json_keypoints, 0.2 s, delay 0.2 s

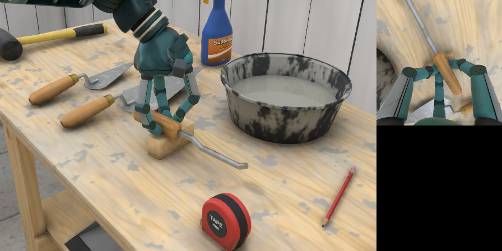R 639 -74 57, 1 -14 -99, -65 75 -12, 16, tips 0 -10 149, 28 16 153, -6 4 151. Camera 187 -668 488, 55 66 -51, 78 -63 2
{"arm": {"points": [637.8, -57.2, 175.8, 651.0, -88.1, 59.2, 627.4, -60.8, 55.0], "thumb": [0.0, -10.1, 149.4], "index": [27.6, 15.9, 152.8], "middle": [-6.4, 3.7, 151.4]}}

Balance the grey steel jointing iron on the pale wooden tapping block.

{"arm": {"points": [636.8, -56.5, 173.7, 645.1, -81.8, 56.2, 631.1, -65.6, 53.7], "thumb": [0.0, -8.8, 148.3], "index": [20.1, 11.9, 150.2], "middle": [-2.0, 2.2, 149.6]}}
